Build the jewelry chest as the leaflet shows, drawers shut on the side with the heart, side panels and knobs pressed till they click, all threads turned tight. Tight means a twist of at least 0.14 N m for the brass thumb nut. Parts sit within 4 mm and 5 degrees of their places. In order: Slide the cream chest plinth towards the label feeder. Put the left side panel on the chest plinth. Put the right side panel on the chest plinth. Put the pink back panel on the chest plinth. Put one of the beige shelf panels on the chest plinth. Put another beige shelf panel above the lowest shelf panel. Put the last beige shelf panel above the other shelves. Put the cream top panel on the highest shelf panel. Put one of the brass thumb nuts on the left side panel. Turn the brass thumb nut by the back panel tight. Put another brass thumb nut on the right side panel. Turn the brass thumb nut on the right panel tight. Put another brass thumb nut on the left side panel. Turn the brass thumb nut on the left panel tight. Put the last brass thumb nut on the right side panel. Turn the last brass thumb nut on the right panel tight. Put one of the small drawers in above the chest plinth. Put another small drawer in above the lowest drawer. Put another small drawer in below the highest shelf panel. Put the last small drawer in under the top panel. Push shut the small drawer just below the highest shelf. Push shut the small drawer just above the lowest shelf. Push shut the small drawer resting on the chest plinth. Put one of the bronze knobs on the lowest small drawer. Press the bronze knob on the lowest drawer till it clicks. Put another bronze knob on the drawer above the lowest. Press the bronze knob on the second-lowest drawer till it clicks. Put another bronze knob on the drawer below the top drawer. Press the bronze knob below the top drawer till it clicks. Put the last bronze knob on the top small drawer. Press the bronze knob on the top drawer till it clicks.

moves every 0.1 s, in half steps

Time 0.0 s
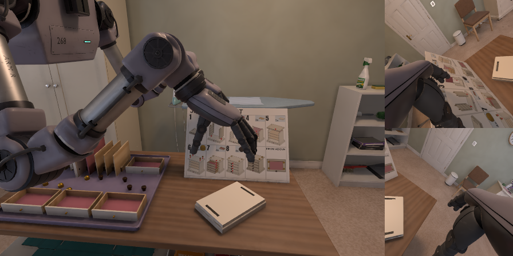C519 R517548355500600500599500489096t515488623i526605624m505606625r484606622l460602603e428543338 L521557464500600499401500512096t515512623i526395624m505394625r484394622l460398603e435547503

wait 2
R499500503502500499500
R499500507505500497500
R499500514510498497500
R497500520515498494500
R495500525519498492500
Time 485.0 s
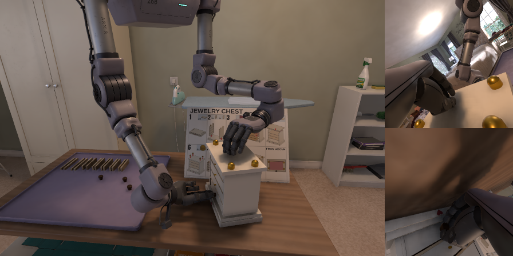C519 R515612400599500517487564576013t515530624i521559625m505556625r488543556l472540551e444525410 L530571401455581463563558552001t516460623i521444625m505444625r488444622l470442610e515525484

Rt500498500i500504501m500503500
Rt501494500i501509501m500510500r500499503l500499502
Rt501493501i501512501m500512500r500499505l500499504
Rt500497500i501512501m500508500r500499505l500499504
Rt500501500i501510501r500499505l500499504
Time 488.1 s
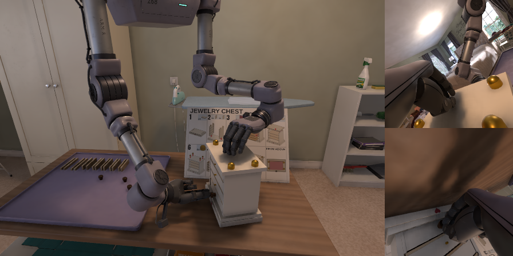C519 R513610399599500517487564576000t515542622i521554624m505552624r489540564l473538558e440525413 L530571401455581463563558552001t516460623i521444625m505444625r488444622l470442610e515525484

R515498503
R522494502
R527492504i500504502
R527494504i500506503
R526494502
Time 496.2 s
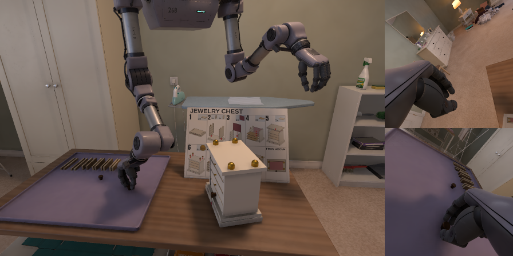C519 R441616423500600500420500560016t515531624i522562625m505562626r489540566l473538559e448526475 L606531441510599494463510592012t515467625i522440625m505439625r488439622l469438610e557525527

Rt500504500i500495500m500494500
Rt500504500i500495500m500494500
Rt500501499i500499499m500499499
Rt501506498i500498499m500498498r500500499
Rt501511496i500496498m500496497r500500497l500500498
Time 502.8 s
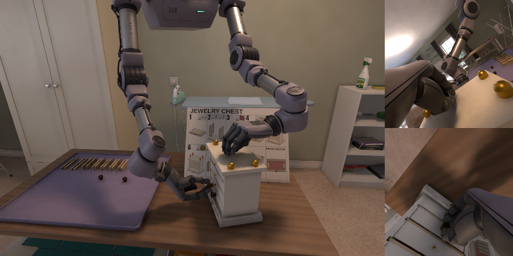C519 R513602399598500517500600500010t515534624i522560625m505559625r488543556l472541550e448523453 L530572402443582490580558514000t516458622i521444626m505444625r488444622l470442610e553507472

R508500502 Lt493527504
R508500502 Lt493528504
R507500501 Lt493529504
R504500503
Lt492529504
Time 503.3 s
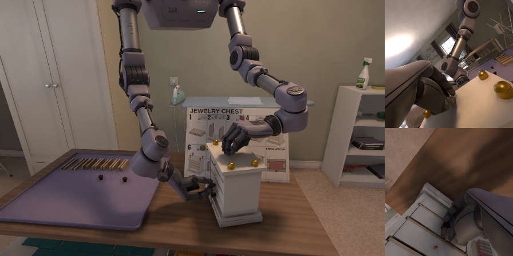C519 R514602400598500517500600500010t515534624i522560625m505559625r488543556l472541550e450523453 L530571402443581490580558514000t516459623i521444626m505444625r488444622l470442610e553507472

Lt492530504
hold
hold
R503500501t501512496i500493498m500494497l500500501 Lt492531503
R505500502t502520492i499490496m500490495 Lt491531503
R505500502t502521492i499489496
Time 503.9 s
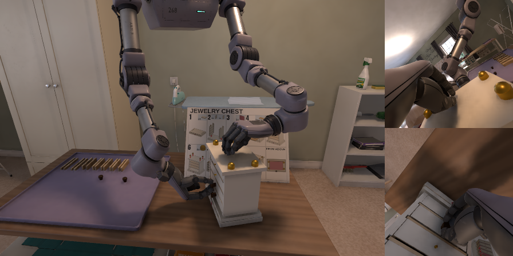C519 R515602400598500517500600500010t515534624i522560625m505558625r488543556l472541551e450523453 L530571402443581490580558514000t516459624i521444626m505444625r488444622l470442610e553507472

Ri499488496m500489495 Lt491532502
hold
hold
Rt502516494i499491497m500492496
Rt501506498i500497499m500497499
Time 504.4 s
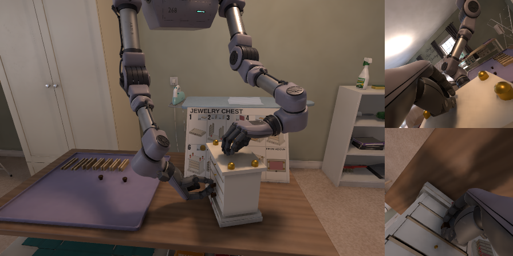C519 R515602400598500517500600500009t515534624i522559625m505558625r488543556l472541551e450523453 L530571402443581490580558514001t516460622i521444626m505444625r488444622l470442610e553507472

Rt500499500i500501500m500501500 Lt491531504
hold
Ri500501500m500501500
Rt500499500i500501500m500501500
Rt500497500i500503500m500503500
Rt500493500i501507500m500508500r500499503l500499502 Lt490532503
Rm500508500r500498506l501498505
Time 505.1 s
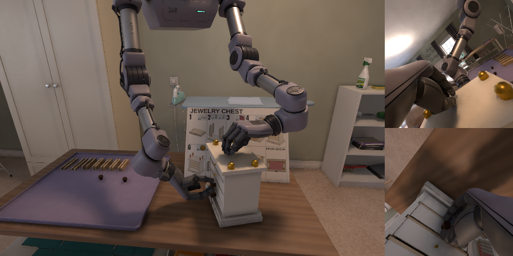C519 R515602400598500517500600500017t515531624i522563625m505562625r488543556l472541551e450523453 L530571402443581490580558514001t516459623i521444626m505444625r488444622l470442610e553507472

Rt500497500i500503500m500505500r500497507l501498506
Rr500498506l500498505 Lt490532502
R496500497r500499504l500499503
R492500498r500500503
R482500496l500500501 Lt490531503
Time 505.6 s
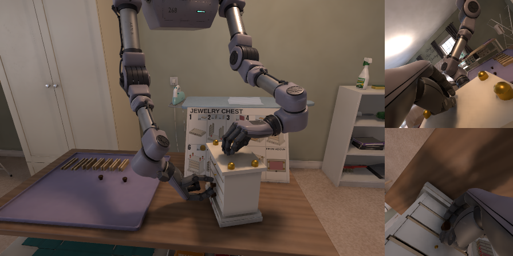C519 R515602400598500517500600500026t515526624i522567625m505568625r489540565l473538559e450523453 L530571402443581491580558514001t515459623i521444626m505444625r488444622l470442610e553507472

R473500496
R480500497 Lt491531503
hold
R500500500
hold
Lt491532503
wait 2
R502500499
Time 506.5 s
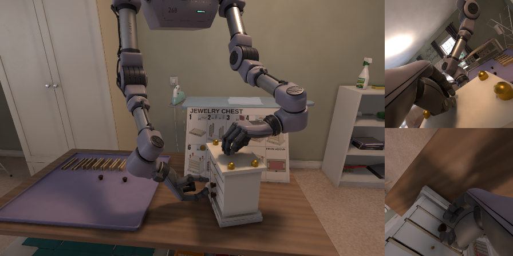C519 R511602399598500517500600500026t515526624i522567625m505568625r489540566l473538559e447523453 L530571402443581490580558514001t515460623i521444626m505444625r488444622l470442610e553507472

hold
Lt491532503
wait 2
Rt500503500i500497500m500497500
Rt500504500i500495500m500496500
Rm500495500 Lt491533503
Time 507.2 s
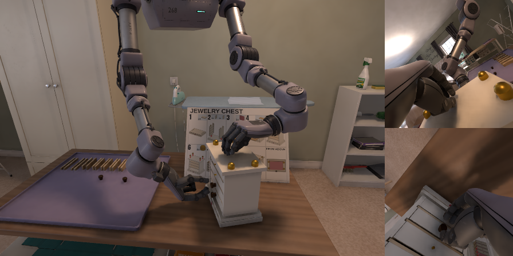C519 R511602399598500517500600500020t515529624i522564625m505565625r489540566l473538559e448523453 L530571402443581490580558514001t515460623i521444626m505444625r488444622l470442610e553507472

Rt500504500i500495500m500495500
Ri500495500m500495500
Rt500503500i500495500m500495500 Lt491532503
Rt500503500i500496500m500495500
Rt500504500 Lt491531504
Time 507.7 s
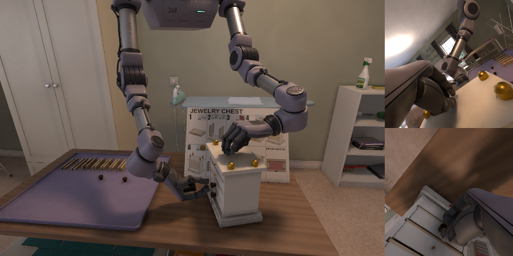C519 R511602399598500517500600500008t515534624i521557625m505557625r489540566l473538559e448523453 L530571402443581490580558514001t515460623i521444626m505444625r488444622l470442610e553507472

Rt500504500
Rt500501500i500498500
Rt501507498i500495499m500496499r500500499l500500499 Lt491532502
Rt500501500i500499500m500500501r500500501l500500501 Lt491534502
R500498504t501504499i500498499m500498499r500500499l500500499
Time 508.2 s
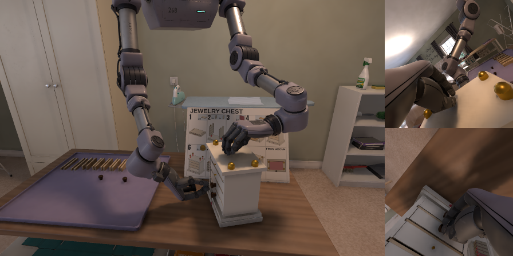C519 R511602399598500517500600500000t515540623i521553625m505554625r489540566l473538559e448523453 L530571402443581490580558514000t516459624i521444626m505444625r488444622l470442610e553507472

R503494510t500498501i500503500m500502500r500500501l500500501 Lt491533502
R505492513 Lt491531502
R508496507
R513498502 Lt491530503
R515498503
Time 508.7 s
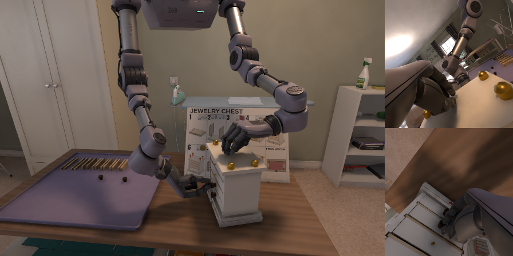C519 R512601401598500517500600500003t515538624i521555625m505556625r489540567l473538560e448523456 L530571402443581490580558514001t516460623i521444626m505444625r488444622l470442610e553507472

R521496505i500501501
R527494504499500498500
R530492505
Lt491529503
R528494505i500505502
Ri501506502
Ri501507503
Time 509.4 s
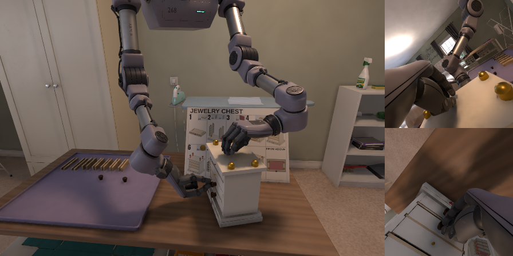C519 R513601401599502517498600499001t515538624i521552624m505556625r489540567l473538560e448524457 L530571402443582491580558514001t516460623i521444626m505444625r488444622l470442610e553508472

R522494504t500496500i501512503m500504500 Lt490529503
R510498502t500493500i502517503m500507500
R503500501t500490500i502519501m500510500
R496502500t500490500i502523501m500510500 L501514502499500498500
R483500498
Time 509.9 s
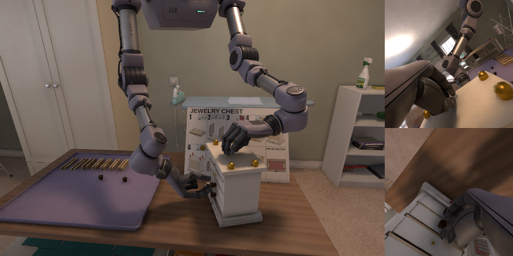C519 R513601401599500517500600500022t515530624i522568626m505564625r489540567l473538560e447523456 L530571402443581490580558514001t515460623i521444626m505444625r488444622l470442610e553507472

R460500492501500502500i500500499
R442498493500502509500i499493499
R434494499499504523500i499492500
R431490507499504532500
R433488515498504535500 Lt491531504
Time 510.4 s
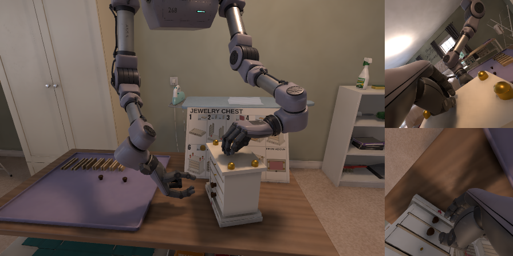C519 R498600401598515515485599500030t515524624i523570625m505569625r489540567l473538560e438525463 L530571402443581491580558513001t515459623i521444626m505444625r488444622l470442610e553507472

R433486520499506537500
R436486525498506535500
R437488527498506535500
R437488531499506537500 Lt490533502
R438488533499506537500 Lt490534502
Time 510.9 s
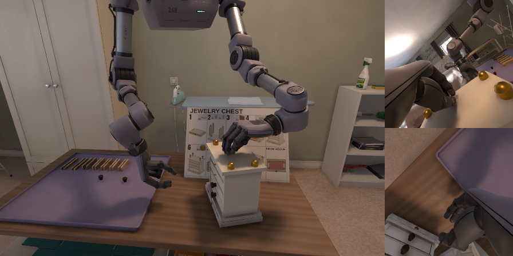C519 R481598407588546510453588500030t515524624i522569625m505569625r489540567l473538560e431524478 L530571402443581491580558513000t516459624i521444626m505444625r488444622l470442610e553507472

R440488532498504535500
R441490534498504535500 Lt491532502
R440490537499504537500 Lt491531502
R441492538499506537500 Lt491529502
R441494538499506537500
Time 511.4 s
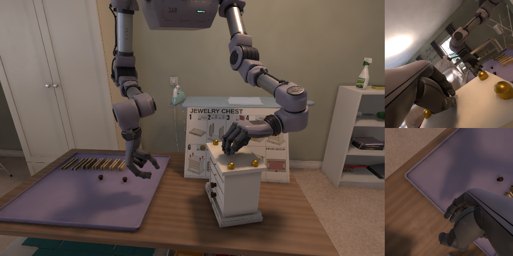C519 R466596415571570506430571502030t515524624i522569625m505569625r489540567l473538560e429523491 L530571402443582491580558513000t516459624i521444626m505444625r488444622l470442610e553507472

R442496540499506537500 Lt491528502
R444496539499504537500
R447500540499504537500 L499512503t492528503
R445504541500506538500 Lt492528504
R447506540499506537500
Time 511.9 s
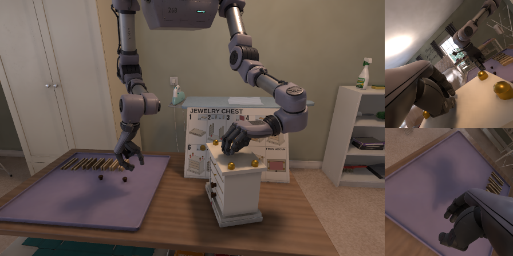C519 R448596426541591502409541506030t515524624i522569625m505569625r489540567l473538560e432521501 L530571402443582490580558513001t515460622i521444626m505444625r488444622l470442610e553507472

R449510541499504537500
R451518540499504537500
R455528535499506537500
R463538529498506535500 Lt493528505
R479548520498504530500
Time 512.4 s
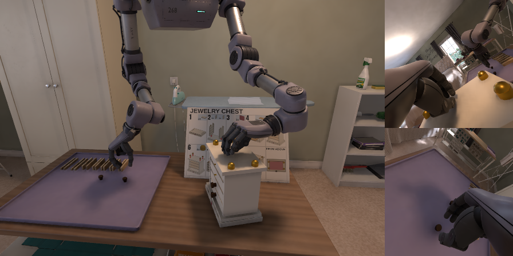C519 R434602435510599500401510510030t515524624i522569625m505569625r489540567l473538560e437520506 L530571402443582490580558513001t515460622i521444626m505444625r488444622l470442610e553507472

R492544511499504523500
R497524504
R498506501
hold
Lt492530503
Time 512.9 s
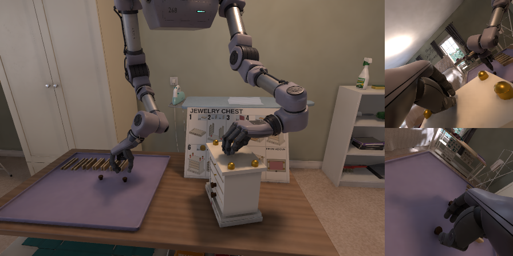C519 R433608437500600500401500512030t515524624i522569625m505569625r489540567l473538560e440521503 L530571402443582490580558513000t516459624i521444626m505444625r488444622l470442610e553507472

R500506500
R498520501
R498530501
R498532501 Lt492531503
R500528500
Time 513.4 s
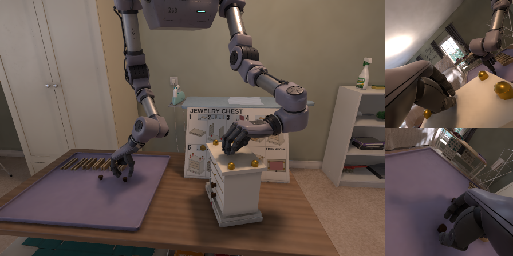C519 R432614437500600500401500512030t515524624i522569625m505569625r489540567l473538560e440522501 L530571402443582490580558513000t516459624i521444626m505444625r488444622l470442610e553507472

R500522500
R500514500
R500506500
hold
Lt492531502
Lt492530502
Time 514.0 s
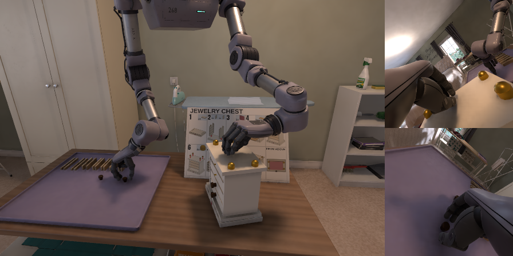C519 R432616437500600500401500512030t515524624i522569625m505569625r489540567l473538560e441522499 L530571402443582490580558513000t516459623i521444626m505444625r488444622l470442610e553507472

Rt500502500i500496500m500498500
Rt500504500i499495500m500496500
Ri499494500 Lt492529504
Rt500504500i499494500m500496500
Rt500504500i499494500m500496500
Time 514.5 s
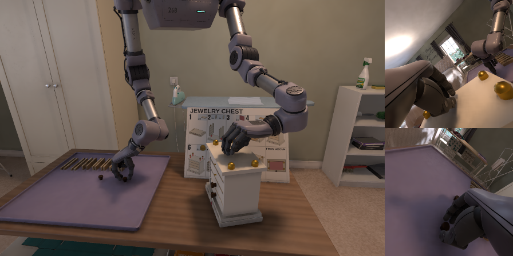C519 R432616437500600500401500512021t515528624i522563626m505565625r489540567l473538560e441522499 L530571402443582490580558513001t516460622i521444626m505444625r488444622l470442610e553507472

Ri499494499m500496500
Rt500504500i499494499m500496500
Rt500499500i500499500m500496500
Rm500496500
Rm500496500
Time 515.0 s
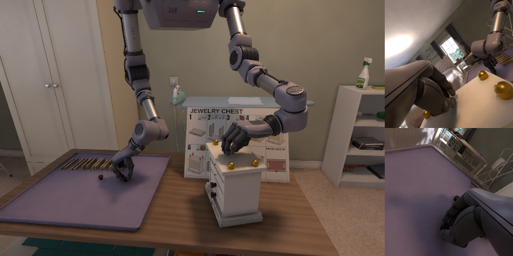C519 R432616437500600500401500512014t515530624i521559626m505559625r489540567l473538560e441522499 L530571402443582490580558513001t515460623i521444626m505444625r488444622l470442610e553507472

Rm500496500 Lt492529504
Rm500495500 Lt492528504
Rt500504499i500497499m500499499r500500499l500500499
Rt500508499i500496499m500499499r500500497l500500498 Lt492527504
Rt500507499m500500499l500500497
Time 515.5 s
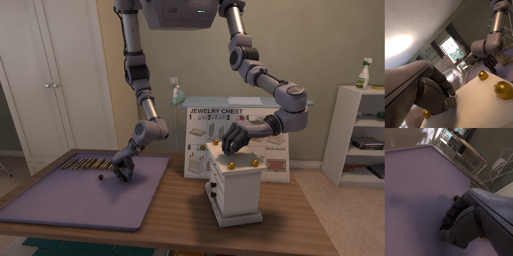C519 R432616437500600500401500512012t515530624i521558625m505557625r489540565l473538559e441522499 L530571402443582490580558513000t516459623i521444626m505444625r488444622l470442610e553507472

Rm500498499r500500497
Rt501506498i500496498m500497498r500500497l500500498
Rt501507498i500495498m500496498r500500497l500500498 Lt492529503
Rt501508498m500495498r500500497l500500498
R498492501502498499500m500496499r500500497l500500498
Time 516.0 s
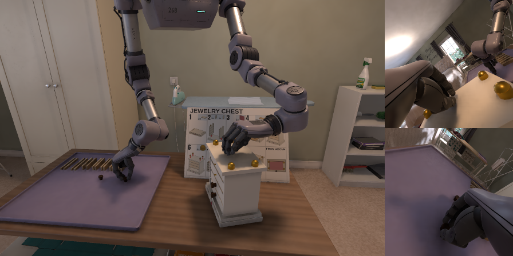C519 R433616437500600500401500512011t515531624i521557625m505556625r489540561l473538555e441522499 L530571402443582490580558513000t516459623i521444626m505444625r488444622l470442610e553507472

R500472500502498495500 Lt492530503
R504454495501498488500r500501498l500501498
R513446486501496477500
R523448476501496468500t501509498i500495499r500501499l500501498 Lt492530503
R535456468501496463500t501510498i499494499m500495498r500501499
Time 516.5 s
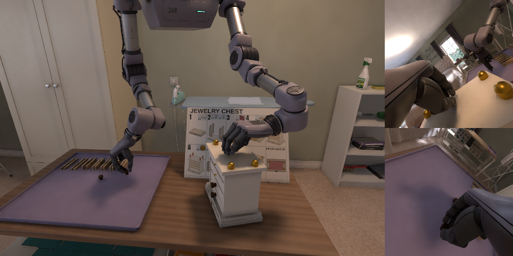C519 R436605434516599501402516509011t515531624i521557625m505556625r488541558l473539553e436520504 L530571402443582490580558513000t516459623i521444626m505444625r488444622l470442610e553507472

R543466466502494462500t501511497l500501499 Lt492531503
R547472461502494462500t502512497i499493498r500501499l500501499
R551476459501494463500m500495497r500501499
R553482460501494463500l500501499
R555486459502496462500
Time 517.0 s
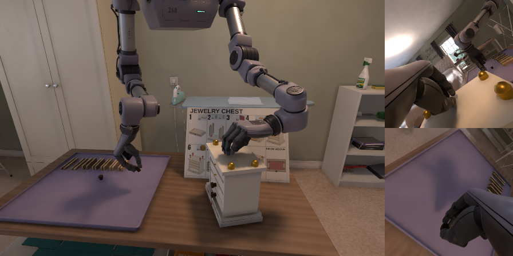C519 R450598424548588503412547504010t515532624i521557626m505556625r488543556l472540551e431521499 L530571402443582490580558513001t516460623i521444626m505444625r488444622l470442610e553507472

R553488460502496462500
R557490458502494461500 Lt492531503
R558492460501494463500
R560494459501494463500
R559496462502496462500 Lt492531503
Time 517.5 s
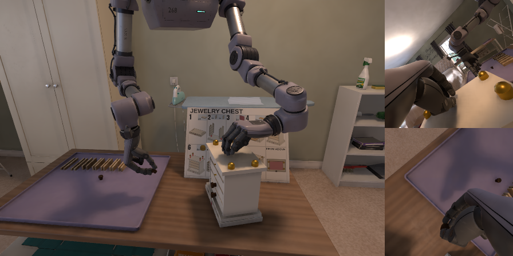C519 R465595415571570507430571502010t515532624i521557626m505556625r488543556l472540551e428523488 L530571402443582490580558513001t516460623i521444626m505444625r488444622l470442610e553507472

R559496462502496462500
R560498463501496463500
R562500464501494463500
R563502466501494463500 Lt492530504
R565502469501496463500
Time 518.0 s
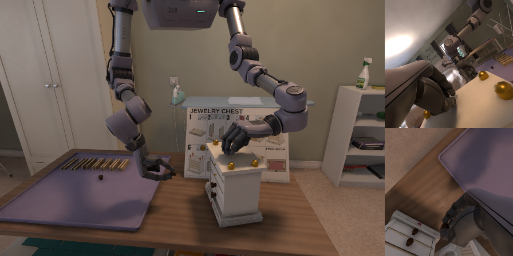C519 R484593404591539512461592500010t515532624i521557626m505556625r488543556l472540551e429524475 L530571402443582490580558513001t516460623i521444626m505444625r488444622l470442610e553507472

R565504472502496462500
R565504477502496462500
R567504480501496463500 Lt491531502
R565506490501496468500
R558506498501496477500
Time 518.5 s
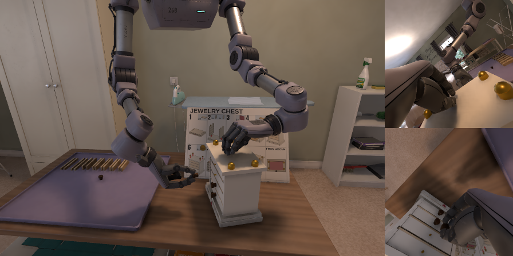C519 R500592399598509516491600500010t515532624i521557626m505556625r488543556l472540551e437524463 L530571402443582490580558513000t516459624i521444626m505444625r488444622l470442610e553507472

R540504503501498486500 Lt491532503
R520502503t500510497m500497499
Rt500508498i500495498m500498500
Lt491531503
Rm500497499
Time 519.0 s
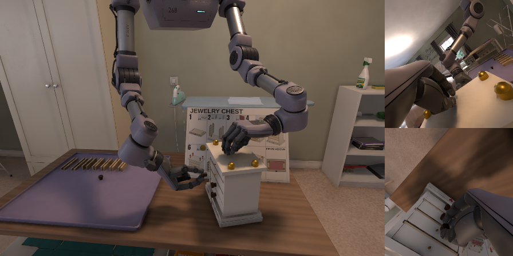C519 R507592399599500517500600500011t514532624i521557626m505557626r488543556l472540551e440524460 L530571402443582490580558513001t515460624i521444626m505444625r488444622l470442610e553507472

R507502501m500496498
R522506502
R530508502
R523506501
R514502501498500501500
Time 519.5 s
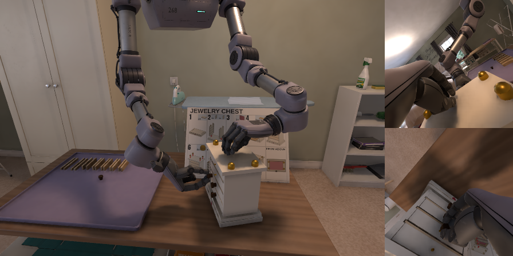C519 R511593399599500517500600500011t514531625i521557626m505556625r488543556l472540551e444524460 L530571402443582490580558513001t515460623i521444626m505444625r488444622l470442610e553507472

R508500502 Lt492530503
R508500502
R508500502
R508500502
Rt502509497i500494498
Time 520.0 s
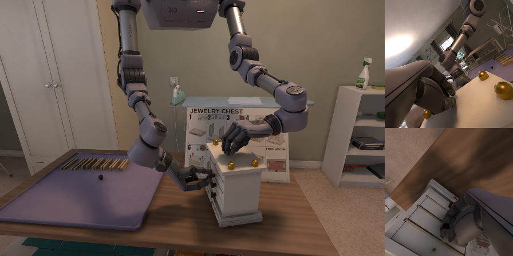C519 R513593399599501517499600500010t514531624i521557625m505556625r488543556l472540551e446524460 L530571402443582490580558513001t516460623i521444626m505444625r488444622l470442610e553507472

Rt502511497m500496498 Lt492529503
Rt502512497i499493498m500495498
hold
R504500500
R499500498
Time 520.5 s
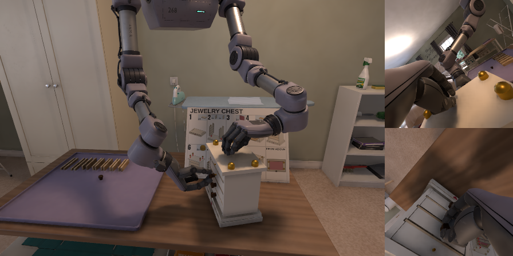C519 R513594399599501517499600500010t515532624i521557626m505556625r488543556l472540551e446524460 L530571402443582490580558513001t516459623i521444626m505444625r488444622l470442610e553507472

R496498500 Lt492529503
Rt502510497m500496498
R498500501t502508498i500494498m500497499 Lt492529503
R502500499
R504500500
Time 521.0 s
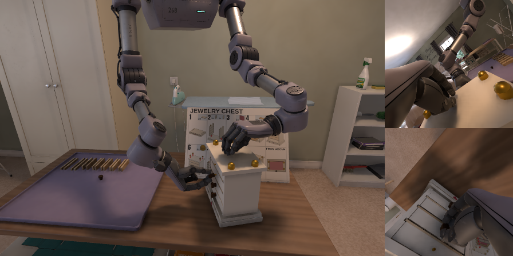C519 R513593399599500517500600500010t515531624i521557626m505556626r488543556l472540551e445524460 L530571402443582490580558513000t516459623i521444626m505444625r488444622l470442610e553507472

R508500502
hold
R503500501
hold
Lt492529503
Lt492530503
R503500501t501512496i499492497m500495497l500499501
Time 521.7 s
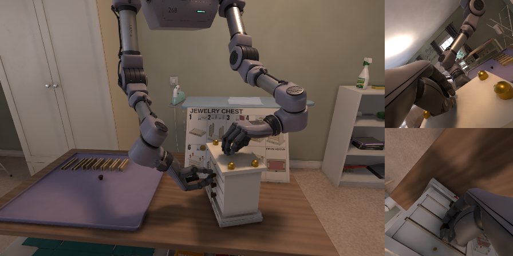C519 R514593400599500517500600500010t515531625i521557626m505556626r488543556l472540551e446524460 L530571402443582490580558513001t515460622i521444626m505444625r488444622l470442610e553507472

R505500502t501516495i499491496m500493497
R507500501
Rt502517495i499490496m500493497l500501500 Lt492530504
Rt503518494i499489496m500492496
Rt503521493i499488496m500491496
Rt503523492i499487495m500490495
Rt502513497i499493498m500495498
